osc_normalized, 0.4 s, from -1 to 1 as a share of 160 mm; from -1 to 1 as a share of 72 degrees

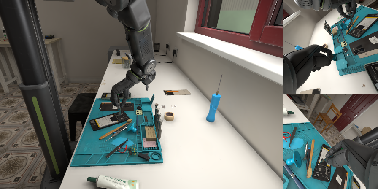R 259 -295 840, -7 -1 -100, -100 -3 7, 0, tips 13 33 104, 20 44 105, 5 47 105, -9 36 47, -18 35 43. L 421 -119 842, -6 0 -100, -13 99 1, 0, tips 28 -65 79, 24 -89 104, 5 -33 54, -8 -32 49, -18 -31 46. Base. Camera 189 -866 1180, 25 86 -45, 96 -26 2

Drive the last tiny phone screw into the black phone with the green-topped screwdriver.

[0.002, 0.008, -0.001, -0.004, -0.004, 0.378, 1.00, 0.000, 0.000, 0.000, 0.000, 0.000, 0.000, 0.000, 0.000, 0.000, 0.000, 0.000, 0.000, 0.000, 0.000, 0.000, 0.000, 0.000, 0.000, 0.000, 0.000, 0.000, 1.00, 0.000, 0.000, 0.000, 0.000, 0.000, 0.000, 0.000, 0.000, 0.000, 0.000, 0.000, 0.000, 0.000, 0.000, 0.000, 0.000, 0.000, 0.000]
